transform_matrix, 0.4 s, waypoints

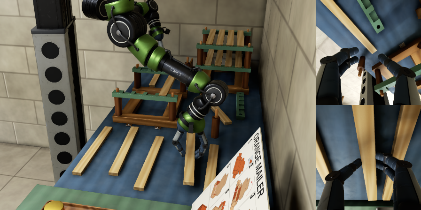R 364 -385 38, 0 0 -100, 99 -17 0, 26, tips 0 -21 145, 12 22 147, -12 22 146. L 292 355 152, 0 0 -100, 49 -87 0, 43, tips 0 31 146, 12 -30 147, -12 -30 146. Base. Camera 196 -1380 688, 5 90 -43, 100 -6 0
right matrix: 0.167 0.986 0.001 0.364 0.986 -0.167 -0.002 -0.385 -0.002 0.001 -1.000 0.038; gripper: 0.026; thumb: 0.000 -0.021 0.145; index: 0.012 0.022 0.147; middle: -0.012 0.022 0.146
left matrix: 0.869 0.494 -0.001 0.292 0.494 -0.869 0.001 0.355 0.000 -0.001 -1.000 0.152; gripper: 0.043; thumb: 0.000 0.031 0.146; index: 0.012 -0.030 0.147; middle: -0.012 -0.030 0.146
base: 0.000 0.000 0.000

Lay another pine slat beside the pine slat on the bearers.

right matrix: -0.536 0.843 0.032 0.348 0.844 0.536 0.003 -0.315 -0.015 0.028 -0.999 0.110; gripper: 0.011; thumb: 0.000 -0.005 0.139; index: 0.012 0.007 0.142; middle: -0.012 0.008 0.142
left matrix: 0.869 0.494 0.000 0.292 0.494 -0.869 0.000 0.356 0.000 0.000 -1.000 0.152
